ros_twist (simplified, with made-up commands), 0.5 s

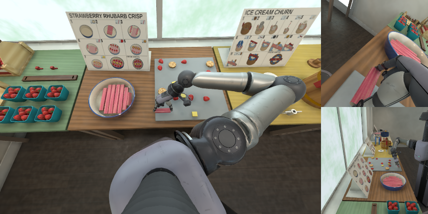R 280 -125 65, -28 12 -95, 42 91 -1, 54, tips 13 -6 104, 13 84 105, 5 36 55, -8 34 50. Base. Head -26 67. Camera 102 -28 580, 35 -17 -92, -44 -90 0

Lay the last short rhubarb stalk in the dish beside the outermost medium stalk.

twist: {linear: {x: 0.180, y: 0.059, z: 0.020}, angular: {x: -0.07, y: -0.08, z: -0.70}}
gripper: {position: 0.039}
thumb: {thumb_x: 0.001, thumb_y: 0.002, thumb_z: 0.000}
index: {index_x: -0.002, index_y: 0.002, index_z: -0.001}
middle: {middle_x: 0.000, middle_y: 0.002, middle_z: -0.003}
ring: {ring_x: 0.000, ring_y: 0.004, ring_z: -0.005}
cmd_vel: {linear: {x: 0.000, y: 0.000}, angular: {z: 0.000}}
head: {pan: 0.00, tilt: 0.00}
